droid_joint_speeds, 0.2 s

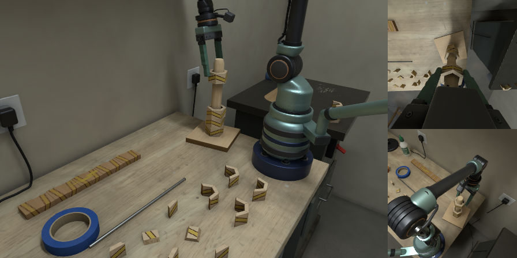R joints 47 -7 118 82 6, 184 -198 239, -16 17 -97, -80 -60 2, 55. Camera 380 682 494, -14 -88 -46, -99 14 3

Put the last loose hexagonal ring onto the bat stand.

[0.00, 0.24, 0.34, -0.58, 0.00, 0.42]
